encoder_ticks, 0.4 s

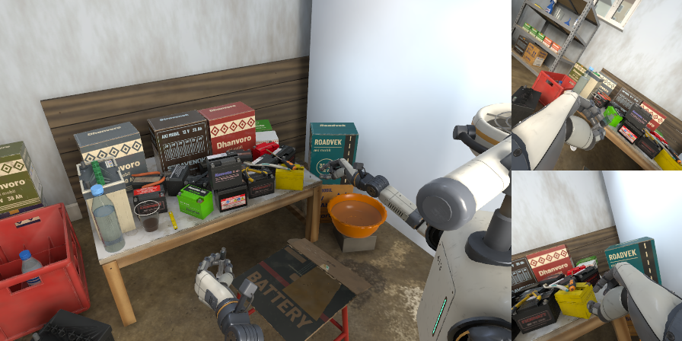R joints -24 34 53 102 28 -27 70, 373 -613 439, 89 -10 -44, 7 -93 35, 8, tips 15 31 124, 16 63 125, 7 43 74, -10 40 66, -21 39 60. L joints 61 35 -72 88 38 -1 102, 567 -46 485, 10 -97 -21, -98 -5 -21, 10, tips 15 -35 124, 24 -60 125, 6 -59 125, -10 -42 56, -22 -41 51. Torso joints 9. Camera 300 516 1107, 25 -83 -51, -96 -27 -3
1778,2434,2649,3208,2362,1740,2843,8,15,31,124,16,63,125,7,43,74,-10,40,66,-21,39,60,2737,2449,1229,3048,2475,2031,3207,10,15,-35,124,24,-60,125,6,-59,125,-10,-42,56,-22,-41,51,9

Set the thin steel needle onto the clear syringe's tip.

1866,2543,2673,3064,2380,1559,2900,8,16,31,124,15,64,125,6,43,74,-10,40,66,-21,39,60,2713,2444,1264,3058,2463,2005,3199,0,17,-58,114,22,-50,121,5,-46,119,-10,-42,57,-21,-40,52,9
